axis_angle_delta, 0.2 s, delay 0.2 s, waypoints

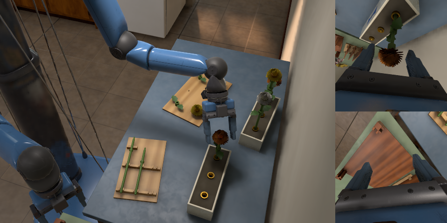R 441 -216 210, 7 0 -100, 20 98 1, 94. L 599 281 183, 46 -36 -81, 62 79 0, 72. Base. Camera 905 -324 1048, -44 50 -75, 75 66 0

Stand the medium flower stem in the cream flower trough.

right position: 0.1 0.0 0.0
left position: -0.6 0.5 1.2; rotation: 0.32 0.89 0.31 0.5
base: 0.0 0.0 0.0
